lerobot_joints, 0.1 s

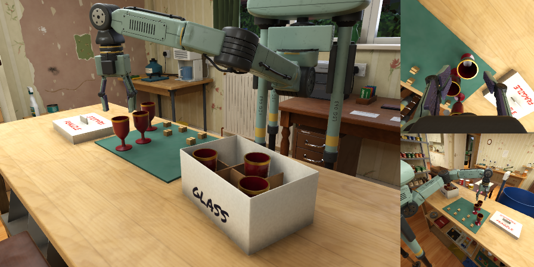R joints 12 109 83 72 -106 -103 -107, 605 -450 1003, 0 0 -100, 35 -94 0, 70. Torso joints 618. Base. Camera 1253 134 1208, -85 -41 -34, -43 90 -3
{"j1.pos": 11.8, "j2.pos": 109.2, "j3.pos": 82.5, "j4.pos": 71.6, "j5.pos": -106.4, "j6.pos": -102.8, "j7.pos": -106.7, "grip.pos": 58, "t1.pos": 617.9, "forward.pos": 0.0, "left.pos": 0.0, "turn_left.pos": 0.0}

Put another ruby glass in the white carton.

{"j1.pos": 11.8, "j2.pos": 109.2, "j3.pos": 82.5, "j4.pos": 71.4, "j5.pos": -106.3, "j6.pos": -102.9, "j7.pos": -106.2, "grip.pos": 58, "t1.pos": 617.9, "forward.pos": -0.1, "left.pos": -0.2, "turn_left.pos": 0.0}
